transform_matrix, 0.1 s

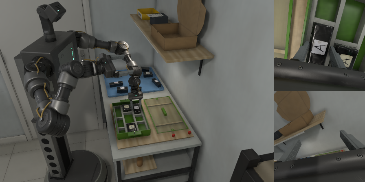R 536 -200 1435, 84 53 -7, 50 -82 -27, 110. L 533 184 873, 10 -27 -96, -95 -32 0, 56. Base. Camera 719 -1170 1919, -11 83 -55, 99 13 0
right matrix: 0.203 0.496 0.844 0.536 -0.196 -0.824 0.532 -0.200 0.959 -0.274 -0.070 1.435; gripper: 0.110
left matrix: 0.305 -0.947 0.095 0.533 -0.907 -0.320 -0.274 0.184 0.290 -0.003 -0.957 0.873; gripper: 0.056
base: 0.000 0.000 0.000

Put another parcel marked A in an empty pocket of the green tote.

left matrix: 0.305 -0.948 0.094 0.533 -0.907 -0.320 -0.274 0.184 0.290 -0.002 -0.957 0.875; gripper: 0.066
